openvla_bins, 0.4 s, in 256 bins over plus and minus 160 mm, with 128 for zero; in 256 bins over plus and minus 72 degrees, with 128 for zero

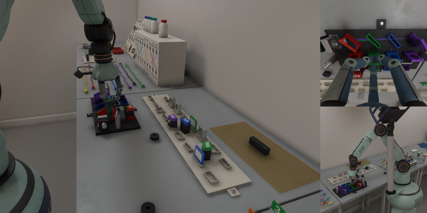R -189 -22 796, 2 89 45, 20 -44 87, 2, tips 0 -8 145, 6 2 145, -12 6 147. Base. Camera 393, 3 -90 -43

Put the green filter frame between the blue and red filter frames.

128 138 133 128 128 128 20 128 128 128 129 124 127 129 129 129 128 128 128
